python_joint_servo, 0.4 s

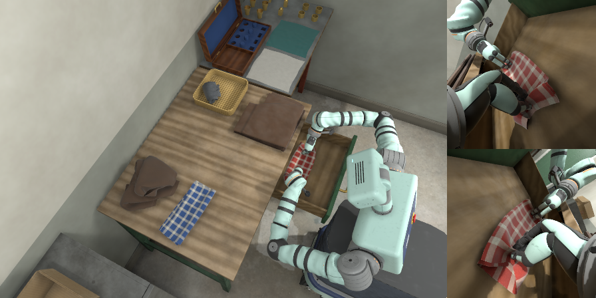R joints 21 72 -2 114 125 -80 -46, 467 -300 693, 18 4 -98, -1 100 4, 0, tips 11 23 104, 17 36 103, 4 36 104. L joints 79 20 -59 102 73 -77 16, 467 -142 694, 19 -3 -98, 0 100 -3, 2, tips 11 -25 105, 18 -39 104, 4 -41 107. Torso joints 75. Base. Camera 410 578 2148, 26 -43 -86, -89 -45 -5
right.servo_j([0.363, 1.259, -0.033, 1.998, 2.175, -1.397, -0.808])
right.gripper.move(0.000)
right.move_thumb(0.011, 0.023, 0.104)
right.move_index(0.017, 0.036, 0.103)
right.move_middle(0.004, 0.036, 0.104)
left.servo_j([1.372, 0.354, -1.031, 1.776, 1.277, -1.340, 0.281])
left.gripper.move(0.002)
left.move_thumb(0.011, -0.025, 0.105)
left.move_index(0.018, -0.039, 0.104)
left.move_middle(0.004, -0.041, 0.107)
torso.move(0.075)
base.move(0.000, 0.000, 0.000)

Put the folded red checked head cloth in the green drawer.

right.servo_j([0.346, 1.266, -0.014, 1.984, 2.194, -1.405, -0.830])
right.gripper.move(0.045)
right.move_thumb(0.013, 0.009, 0.104)
right.move_index(0.017, 0.067, 0.106)
right.move_middle(0.004, 0.066, 0.105)
left.servo_j([1.364, 0.377, -1.027, 1.797, 1.285, -1.342, 0.279])
left.gripper.move(0.049)
left.move_thumb(0.012, -0.008, 0.104)
left.move_index(0.017, -0.069, 0.105)
left.move_middle(0.003, -0.070, 0.105)
